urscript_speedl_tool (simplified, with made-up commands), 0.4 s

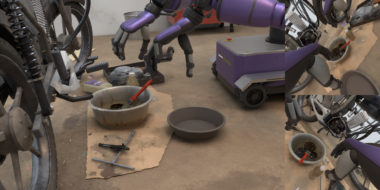R -81 436 1661, -19 98 -1, -87 -17 -46, 85, tips 27 28 217, 37 138 219, 7 141 219, -22 144 213, -48 147 191. L 102 440 1354, -3 98 -20, 95 -4 -31, 134, tips 26 -2 218, 42 -162 219, 11 -163 219, -17 -70 116, -37 -69 104. Camera 701, -2 37 93, 100 6 0

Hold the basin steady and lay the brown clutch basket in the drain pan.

right: speedl(in_tool([0.085, -0.034, 0.083, -0.16, 0.02, -0.29]), a=5)
right: rq_move(112)
right: set_thumb([0.000, 0.000, 0.000])
right: set_index([0.000, 0.000, 0.000])
right: set_middle([0.000, 0.000, 0.000])
right: set_ring([0.000, 0.000, 0.000])
right: set_little([0.000, 0.000, 0.000])
left: speedl(in_tool([0.024, -0.182, 0.072, 0.06, -0.12, 0.31]), a=5)
left: rq_move(51)
left: set_thumb([0.000, 0.000, 0.000])
left: set_index([0.000, 0.000, 0.000])
left: set_middle([0.000, 0.000, 0.000])
left: set_ring([0.000, 0.000, 0.000])
left: set_little([0.000, 0.000, 0.000])
